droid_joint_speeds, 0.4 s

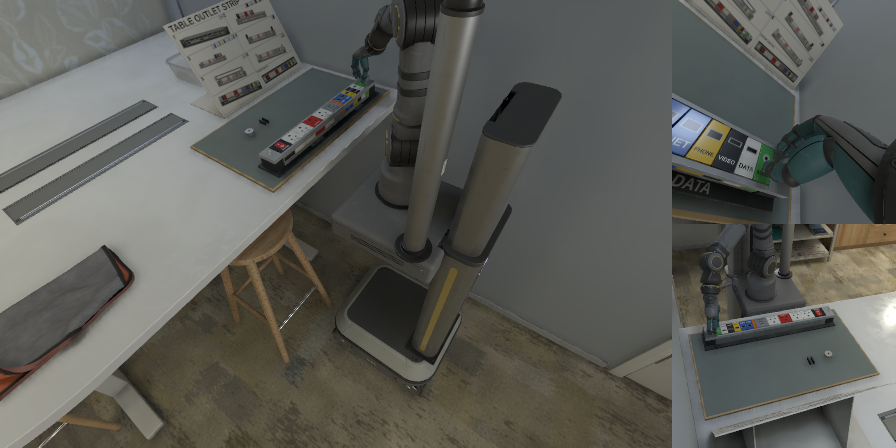R joints 57 -2 8 117 31 36 -50, 373 -267 1079, 0 0 -100, 94 -34 0, 23, tips 20 25 104, 17 60 105, 3 61 105. Torso joints 585. Base. Camera -219 618 1607, 42 -48 -77, -80 -59 -6

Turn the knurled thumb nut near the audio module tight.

[0.06, 0.15, -0.08, -0.17, 0.05, 0.08, -0.15, 0.63, -0.003, -0.003, 0.002, 0.000, 0.000, 0.000, 0.001, -0.003, -0.001, 0.000, 0.000, 0.000, 0.000]
